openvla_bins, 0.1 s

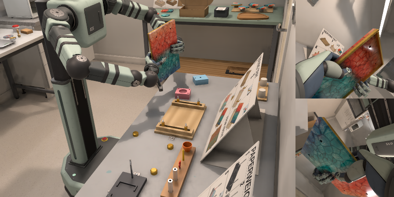R 61 -194 1334, 68 -53 50, -70 -31 64, 34, tips 13 16 104, 17 63 106, 3 62 105, -10 63 102. L 108 -248 1358, -67 29 -68, -74 -23 63, 2, tips 14 -34 104, 18 -49 105, 4 -49 105, -10 -48 102. Base. Camera 700, -7 -87 -49

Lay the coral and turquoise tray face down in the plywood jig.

128 128 128 128 128 128 92 128 131 128 128 124 128 128 124 128 128 126 128 128 128 128 128 128 128 0 128 128 128 128 128 128 128 128 128 128 128 128 128 128 128
